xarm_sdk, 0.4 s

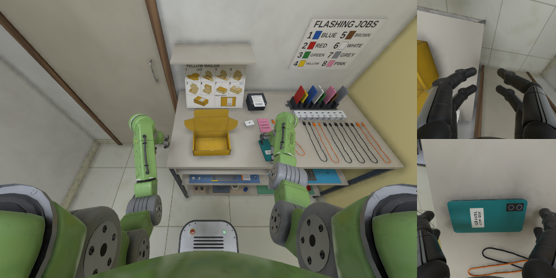R 556 -366 22, -1 0 -100, 99 12 -1, 126, tips 18 -94 133, 18 94 134, -18 94 134, -18 -94 134. L 527 264 118, 25 4 -97, -15 99 0, 36, tips 18 26 146, 18 -26 147, -18 -26 147, -18 27 147. Base. Head 0 56. Camera 105 -1 800, 56 0 -83, 0 -100 0
right.set_servo_cartesian([556.5, -365.5, 22.4, -179.6, 0.1, 97.2])
right.set_gripper_position(850)
right.move_thumb(18.5, -94.0, 133.3)
right.move_index(18.4, 94.4, 133.6)
right.move_middle(-18.4, 93.9, 133.7)
right.move_ring(-18.4, -94.2, 133.6)
left.set_servo_cartesian([527.4, 263.7, 117.8, 179.9, 14.7, -171.5])
left.set_gripper_position(241)
left.move_thumb(18.3, 26.1, 146.4)
left.move_index(18.4, -25.6, 146.8)
left.move_middle(-18.4, -26.0, 146.5)
left.move_ring(-18.4, 26.6, 146.6)
base.move(0.0, 0.0, 0.0)
head.move(0.0, 56.0)

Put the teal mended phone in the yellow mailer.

right.set_servo_cartesian([556.8, -366.1, 9.3, -179.9, 0.3, 97.2])
right.move_index(18.4, 94.4, 133.5)
right.move_middle(-18.4, 94.2, 133.6)
right.move_ring(-18.4, -94.2, 133.5)
left.set_servo_cartesian([527.4, 263.6, 117.8, 180.0, 14.8, -171.5])
left.set_gripper_position(243)
left.move_thumb(18.3, 26.1, 146.2)
left.move_index(18.4, -25.7, 146.8)
left.move_middle(-18.4, -26.1, 146.5)
left.move_ring(-18.4, 26.3, 146.5)
base.move(0.1, 0.1, 0.0)
